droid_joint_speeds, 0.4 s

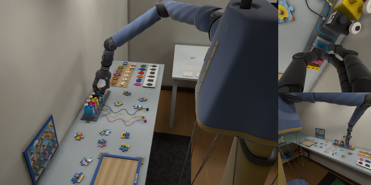R joints 84 58 -115 89 -44 -5 93, 802 -486 871, 26 9 -96, 86 44 27, 0, tips 0 -8 173, 15 18 180, -15 -1 173. Torso joints 873. Base. Camera 265 1012 1842, 14 -84 -53, -99 -17 1

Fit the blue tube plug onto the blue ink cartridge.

[0.00, 0.00, 0.00, 0.00, 0.00, 0.00, 0.00, 0.97, 0.000, -0.090, 0.045, 0.000, 0.081, 0.034, 0.000, 0.082, 0.030, 0.001, 0.000, 0.000, 0.000]
